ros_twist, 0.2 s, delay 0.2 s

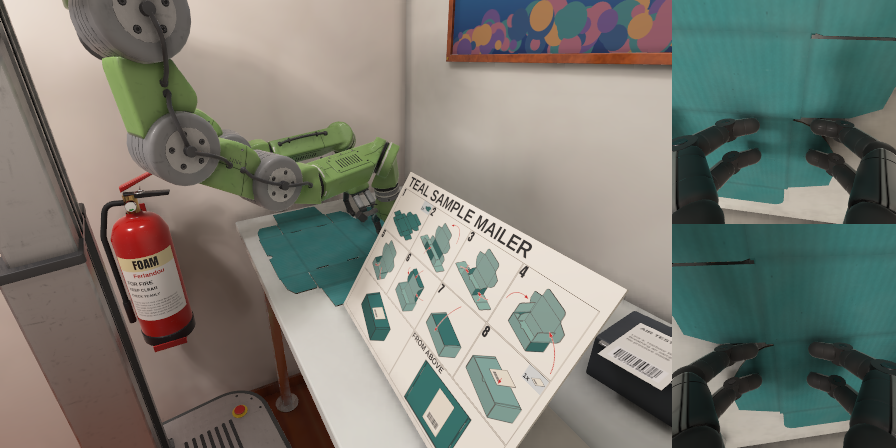R 594 -86 6, 22 6 -97, 16 98 10, 49, tips 18 -33 132, 18 32 131, -18 32 131, -18 -32 131. L 625 108 7, 19 -12 -97, 16 98 -9, 50, tips 18 34 132, 18 -32 131, -18 -32 131, -18 32 131. Base. Camera 16 -792 490, 45 79 -42, 85 -52 -7

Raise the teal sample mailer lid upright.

right_twist: {linear: {x: -0.063, y: 0.027, z: 0.001}, angular: {x: 0.00, y: 0.01, z: -0.10}}
right_gripper: {position: 0.049}
right_thumb: {thumb_x: 0.000, thumb_y: 0.000, thumb_z: 0.000}
right_index: {index_x: 0.000, index_y: 0.000, index_z: 0.000}
right_middle: {middle_x: 0.000, middle_y: 0.000, middle_z: 0.000}
right_ring: {ring_x: 0.000, ring_y: 0.000, ring_z: 0.000}
left_twist: {linear: {x: -0.047, y: 0.022, z: -0.001}, angular: {x: -0.02, y: 0.00, z: -0.11}}
left_gripper: {position: 0.050}
left_thumb: {thumb_x: 0.000, thumb_y: 0.000, thumb_z: 0.000}
left_index: {index_x: 0.000, index_y: 0.000, index_z: 0.000}
left_middle: {middle_x: 0.000, middle_y: 0.000, middle_z: 0.000}
left_ring: {ring_x: 0.000, ring_y: 0.000, ring_z: 0.000}
cmd_vel: {linear: {x: 0.000, y: 0.000}, angular: {z: 0.00}}
